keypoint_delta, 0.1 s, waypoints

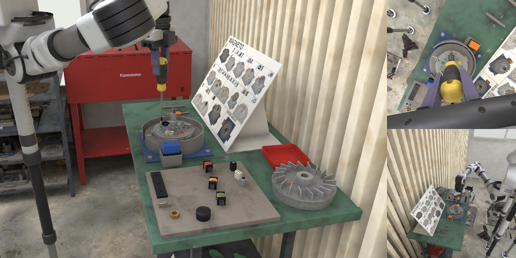R -90 303 1049, 2 100 -1, 54 0 84, 31. Base. Camera 519, 1 43 90, 100 -2 0

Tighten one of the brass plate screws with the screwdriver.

R500504500487500523512500477 B500500500
